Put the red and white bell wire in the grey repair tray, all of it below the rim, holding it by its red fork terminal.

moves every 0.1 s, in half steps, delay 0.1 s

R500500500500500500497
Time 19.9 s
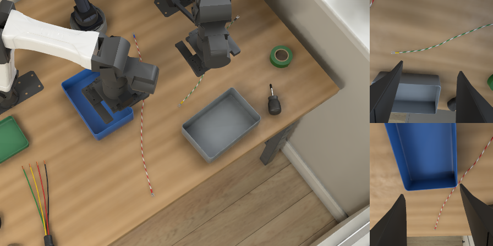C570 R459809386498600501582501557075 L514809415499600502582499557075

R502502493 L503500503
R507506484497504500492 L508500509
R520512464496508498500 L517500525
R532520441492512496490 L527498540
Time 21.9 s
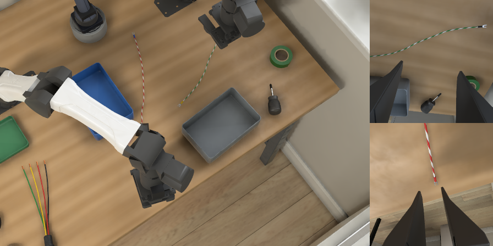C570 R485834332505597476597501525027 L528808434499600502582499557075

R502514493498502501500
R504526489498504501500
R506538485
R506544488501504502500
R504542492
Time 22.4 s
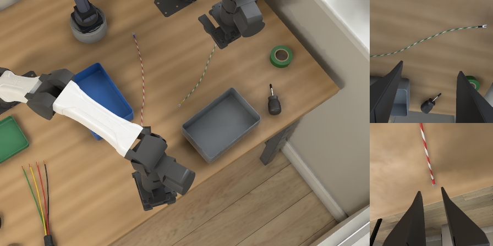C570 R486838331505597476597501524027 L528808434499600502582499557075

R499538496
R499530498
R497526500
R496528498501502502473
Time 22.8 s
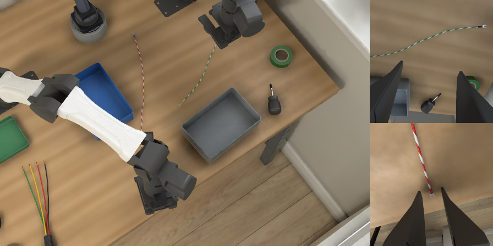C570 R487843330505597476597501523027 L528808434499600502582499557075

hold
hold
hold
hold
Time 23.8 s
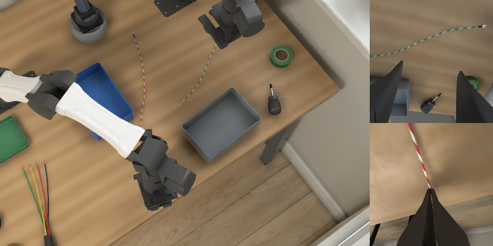C570 R487840332505596473597502525003 L528808434499600502582499557075

R520376528473480488500
R520376522472480487500
R518376519472480487500
R518378519472478487500
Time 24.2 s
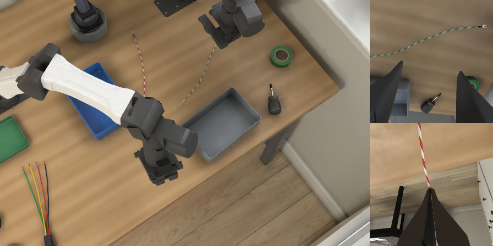C570 R491817337516589458593501537003 L528808434499600502582499557075

R519376521473478486500
R519378523475478484500
R518374529475480484500
R513376533473480483500
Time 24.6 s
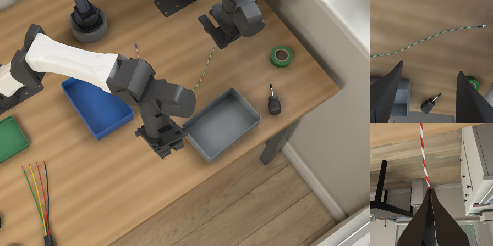C570 R495794341530579446587501550003 L528808434499600502582499557075

R506376536475480482500
R499380537475480482500
R496384537477480480500
R490386539477478480500
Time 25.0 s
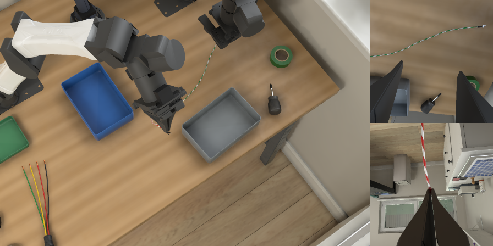C570 R497771348547564439579501561003 L528808434499600502582499557075

R489386537478478479500
R487388538478480476500
R486394540480480475500
R489398547480480475500
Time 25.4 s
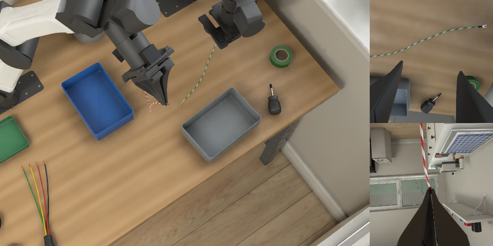C570 R495750355563548439569501572003 L528808434499600502582499557075

R499404550480480475500
R508412552482480474500
R513418546483480473500
R521422532483480473500
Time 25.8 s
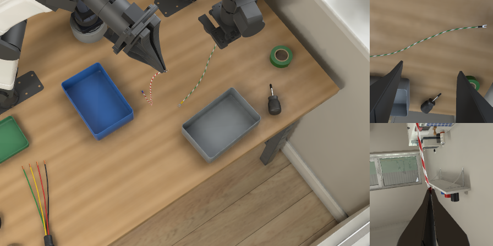C570 R495732365577529444559500581003 L528808434499600502582499557075

R529426517483480473500
R542434492486480473500
R553442473487478472500
R561450451487480472500
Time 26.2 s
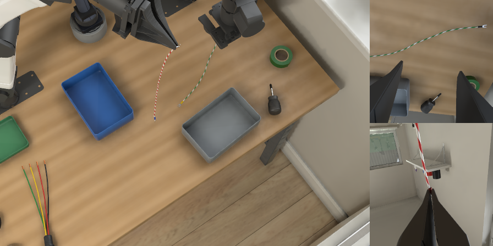C570 R501719368588509453547500588003 L528808434499600502582499557075

R563458444487480472500
R564466452489480473500
R558472464492480473500
R551474480493480475500
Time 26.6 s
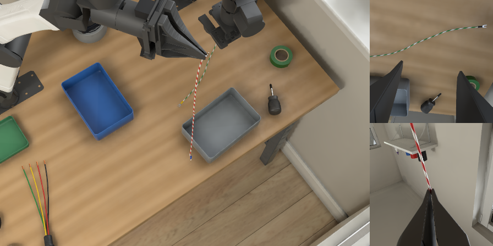C570 R513710359593488466534499594003 L528808434499600502582499557075

R540476496494484477500
R529480505495488481500
R519488508497492487500
R512496506
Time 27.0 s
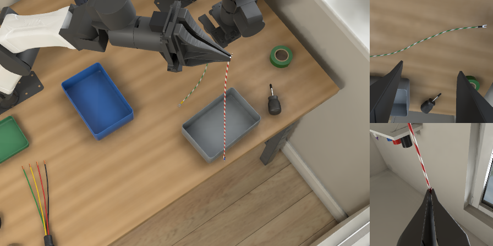C570 R522706357593472478523499597003 L528808434499600502582499557075

hold
R506506498
hold
hold
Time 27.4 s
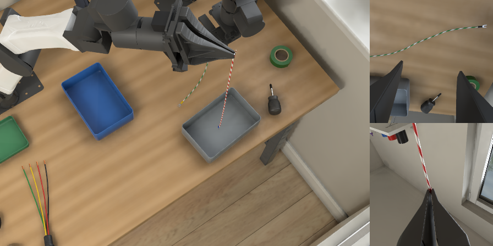C570 R523704358593469479522499598003 L528808434499600502582499557075

hold
R504506499
hold
hold
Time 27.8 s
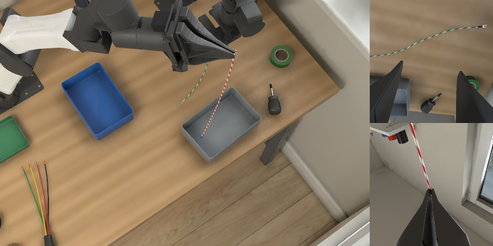C570 R523704358593469479522499598003 L528808434499600502582499557075

hold
hold
hold
hold
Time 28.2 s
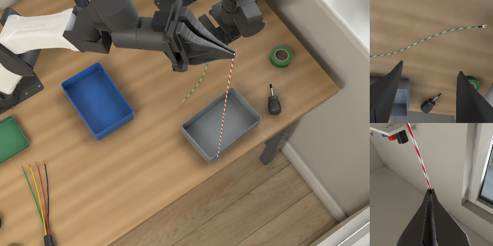C570 R523704358593469479522499598003 L528808434499600502582499557075

hold
hold
hold
hold
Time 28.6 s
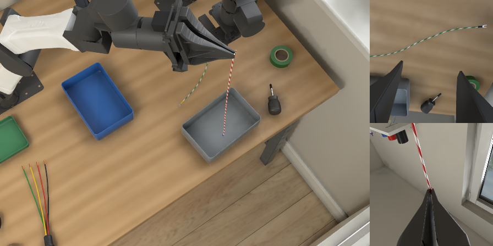C570 R523704358593469479522499598003 L528808434499600502582499557075

hold
hold
hold
hold
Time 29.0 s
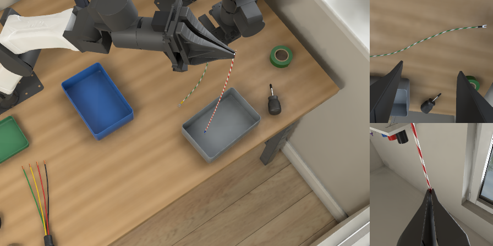C570 R523704358593469479522499598003 L528808434499600502582499557075

hold
hold
hold
hold
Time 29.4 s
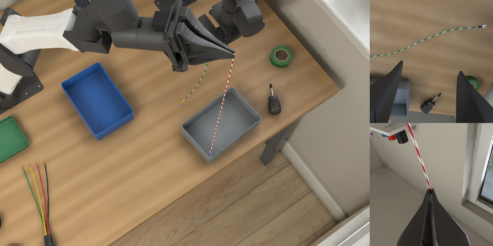C570 R523704358593469479522499598003 L528808434499600502582499557075

hold
hold
hold
hold
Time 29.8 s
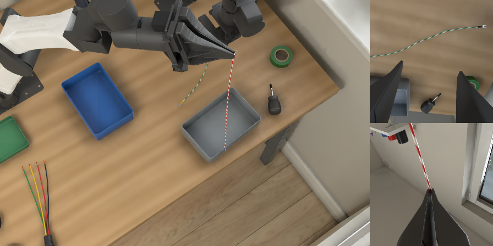C570 R523704358593469479522499598003 L528808434499600502582499557075

hold
hold
hold
hold
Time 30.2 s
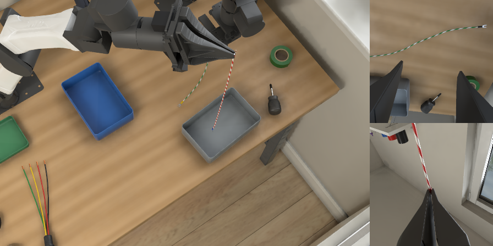C570 R523704358593469479522499598003 L528808434499600502582499557075

hold
hold
hold
hold
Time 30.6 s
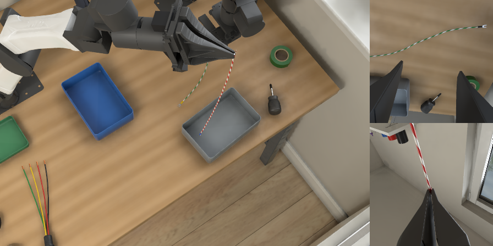C570 R523704358593469479522499598003 L528808434499600502582499557075

hold
hold
hold
hold
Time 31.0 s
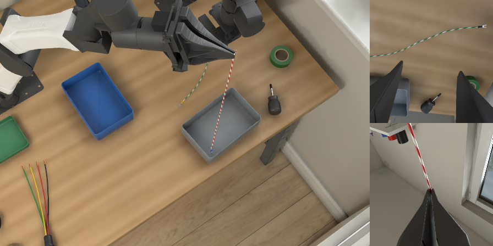C570 R523704358593469479522499598003 L528808434499600502582499557075

hold
hold
hold
hold
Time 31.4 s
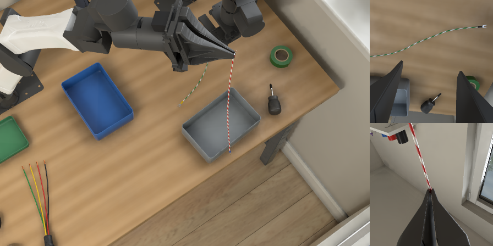C570 R523704358593469479522499598003 L528808434499600502582499557075

hold
hold
hold
hold
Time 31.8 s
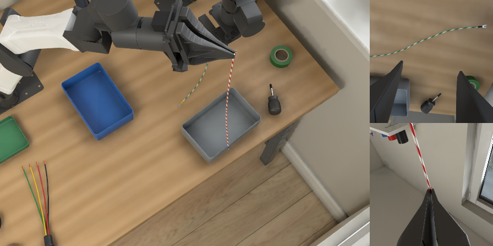C570 R523704358593469479522499598003 L528808434499600502582499557075

hold
hold
hold
hold
